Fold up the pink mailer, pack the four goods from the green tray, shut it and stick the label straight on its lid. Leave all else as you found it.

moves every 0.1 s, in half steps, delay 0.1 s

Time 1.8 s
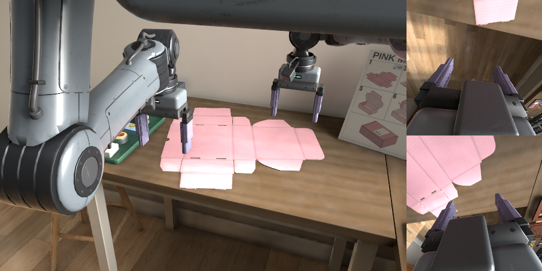C529 R557603459500600500594500465094e583529386 L477601419500600500594500465094e456555332

hold
B500504500
B500515500
B500529500
B500542501
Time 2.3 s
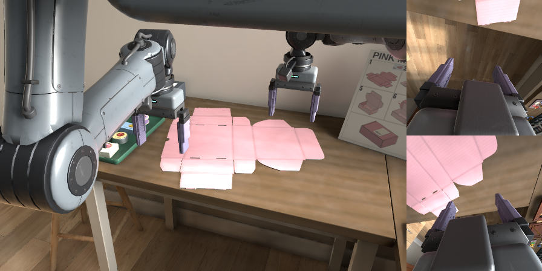C529 R554603460500600500594500465094e581529386 L474601421500600500594500465094e454555333

B500551501
B500557501
B500559500
B500557500
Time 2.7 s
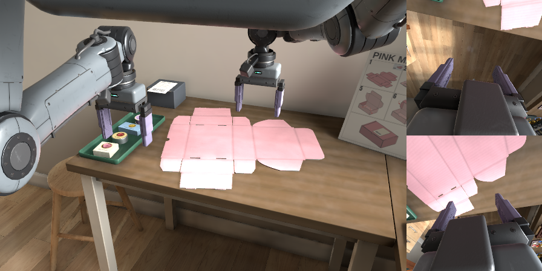C529 R535603468500600500594500465094e560529394 L454601428500600500594500465094e434555340

B500552501
B500543501
B500531500
B500517500
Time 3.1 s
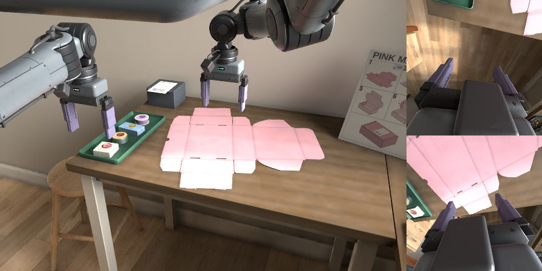C529 R511603477500600500594500465094e539529402 L430601437500600500594500465094e412555348

hold
hold
hold
hold
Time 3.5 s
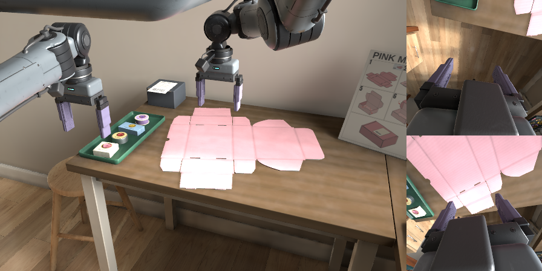C529 R509603477500600500594500465094e535529404 L429601437500600500594500465094e408555350

hold
hold
R515496508506502497460 L504506516502502500460
R535492518511504493460 L511514535506502499460
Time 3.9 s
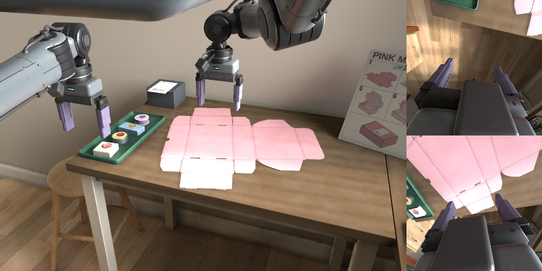C529 R509603478500600500594500465094e535529404 L429601438500600500594500465094e408555350

R563488532520504485460 L520526562510504499460
R582480540530506480460 L525534585514508498500
R593470536537504477460 L531536601516510498500
R586464523543498474460 L534534605518510498460
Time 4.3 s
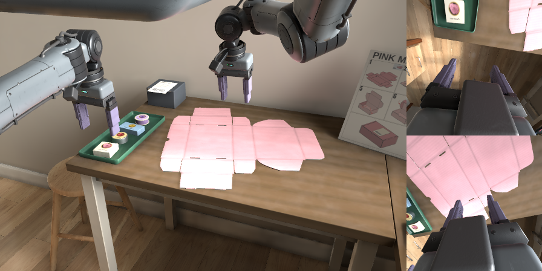C529 R524599485513597518592495461051e544533400 L433607453501600508592502461074e411559359

R555466489546488478460e621514434 L536530606518510496460
R522472453542480482470e631500425 L538526604518508496460
R492486420531478492500e615494423 L540522606517508494462
R468498405520478501500 L540518608517510494500
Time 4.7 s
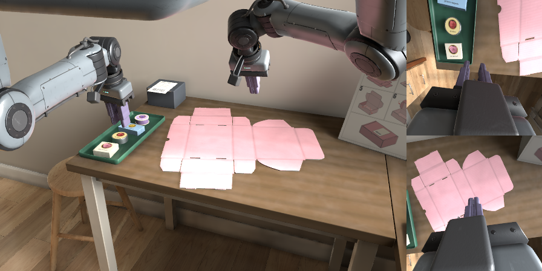C529 R534592480523584550594492468000e569536386 L441614477505598520589505455016e416561375

R459504400513478504500 L544510609517510494500
R460504406507482507500 L548502609519510491500
R470502427503486508500 L550496608519510489500
R480500454e526488485 L552492606517510490500
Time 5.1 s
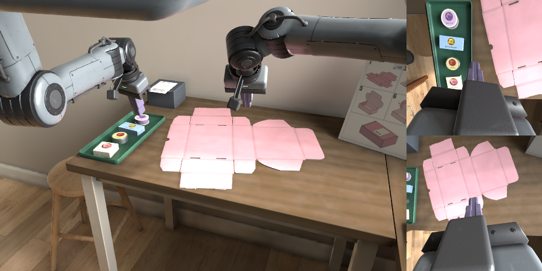C529 R526593458512580559598499482000e585534372 L451616500513594532586506449000e424560392

R489500479500496502500e512492496 L554484606519510489500
L556476604519510488500
L559470599516510486500
L559462597518510486500
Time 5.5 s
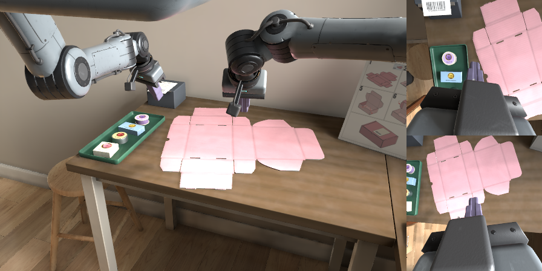C529 R524593454509580560599500485000e588532370 L463612523523588542582505443000e431555410

L560454591518510484500
L559448585516508482500
L559442579516508482500
L556440571514508482500
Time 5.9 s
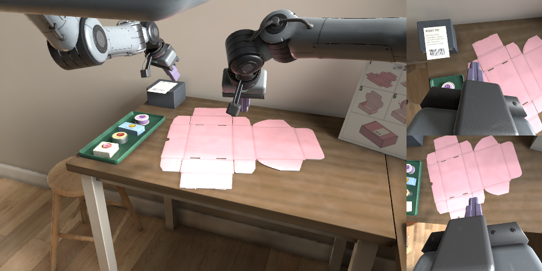C529 R524593454509580560599500485000e588532370 L476602543537578550578503438000e437545427

L543452551510506487500
L528468533507504491500
L514488514503502496500
L503496506502502498500
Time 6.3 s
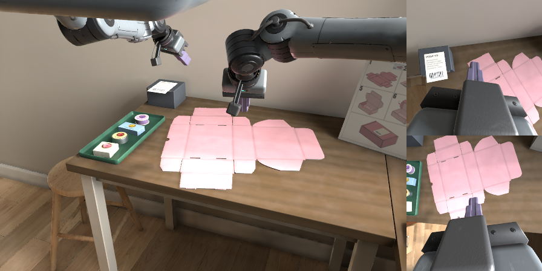C529 R524593454509580560599500485000e588532370 L485593553546571553576500435000e439535438

L500500500
hold
hold
hold
hold
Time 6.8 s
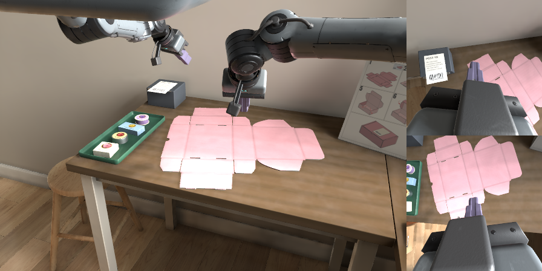C529 R524593454509580560599500485000e588532370 L485593554546571554576500434000e439534439

L502500498
hold
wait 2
R500502500 L500504500
R500510500e502508500 L500512500e504510499
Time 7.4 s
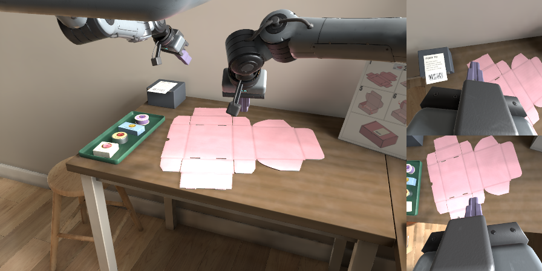C529 R524593454509580560599500485000e588532370 L485593553546571554576500434000e439535438

R502522500e502522500 L500522500e504524498
R500534500e502536498 L500534500e502536500
R500544500e502538500 L498544500e500540502
R500552500e502538502 L498552500e499538504
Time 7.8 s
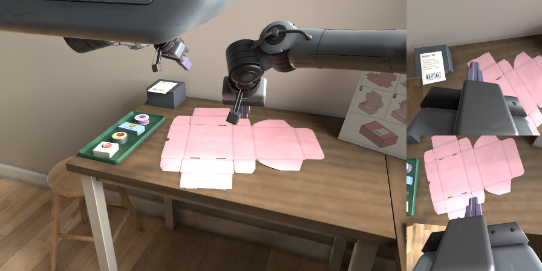C529 R524598454509580560599500485000e588536370 L485598553546571553576500434000e439539438

R500548500e502538502 L500548500e498538502
R500542498e502538500 L500540502e500540500
R500538500e502540500 L500538502e500542500
R500540500e500542498 L500540500e500542498
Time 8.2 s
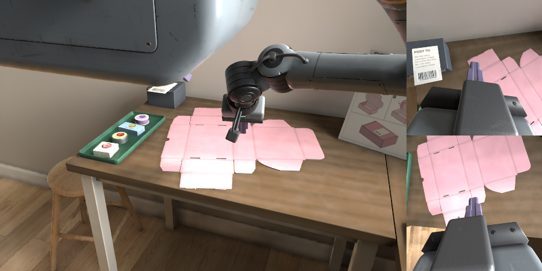C529 R524609454509580560599500485000e589545370 L485609554546571554576500435000e439548439

R500540500e500542498 L500540500e500542498
R500542500e500542500 L500540500e500542500
R500542500e500540500 L500542500e500542500
R500542500e500540500 L500542500e500540500
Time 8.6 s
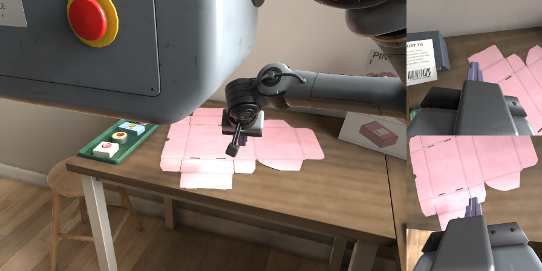C529 R524619454509580560599500485000e589554370 L485619553546571554576500434000e439557439

R500538500e500540498 L500538500e500542498
R500540500e500540498 L500538500e500542500
R500540500e500540500 L500540500e500540500
R500540500e500540500 L500540500e500540500
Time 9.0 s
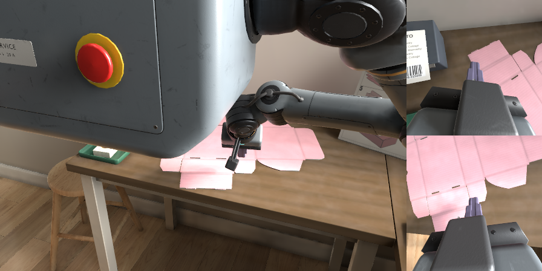C529 R524628454509580560599500485000e589563370 L485628553546571553576500434000e439566439

R500532500e500542498 L500534500e502542498
R500524500e499540496 L500524500e501540496
Re500522498 Le501524496
hold
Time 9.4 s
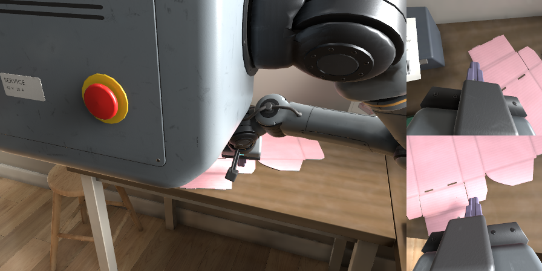C529 R524634454509580560599500485000e589572370 L485634553546571553576500435000e439575438

hold
hold
hold
R496518501502500500500 L499518506
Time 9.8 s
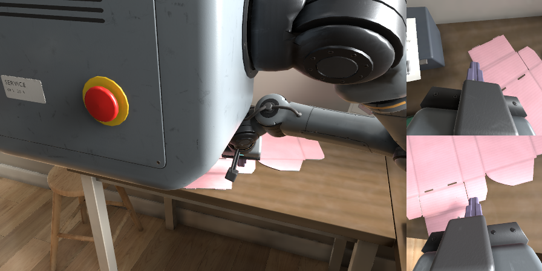C529 R524634454509580560599500485000e589573370 L485634553546571553576500435000e440576438

R496534502 L497534510
R498536500502500500500 L497532506
R500528498 L496526499
R499520494 L498520496
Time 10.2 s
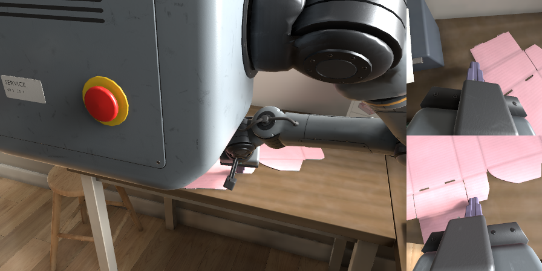C529 R523640454510579561599500485000e589571372 L484640555546570554576500434000e438572442

R499512496 L499514496
hold
hold
R491502507 L511504491
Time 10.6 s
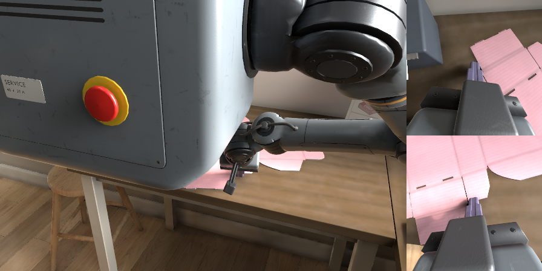C529 R523642454509579561599500485000e589571372 L484641554547570554575500434000e437571443

R483502510498500500500 L518502480
R481502492494500503500 L511502460
R489502463490500503500 L495502446
R491502445486500502500 L484504438500498500500
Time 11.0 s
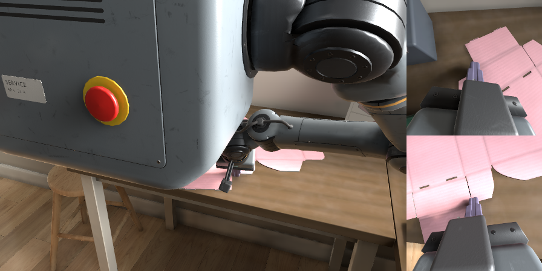C529 R520642453509581558599500484000e587573372 L486641549546570554576500434000e439577437

R490504441484498502500e489530461 L480506436
R491502443486500502500 L480506436
R493504442486500502500 L480504438
R491504445486500502500 L480504438
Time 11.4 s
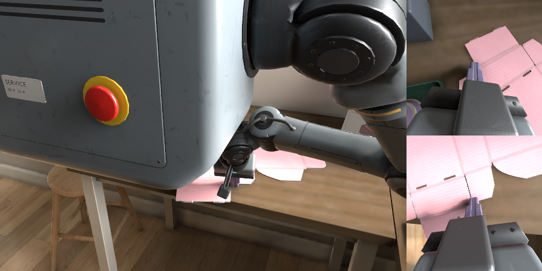C529 R519642440507586550599500485000e584580364 L482641536546570554576500435000e439589420

R492502451486500502500 L483506444
R493502463490500501500 L487504459
R497500474494500501500 L491502475
R508492483 L491498489
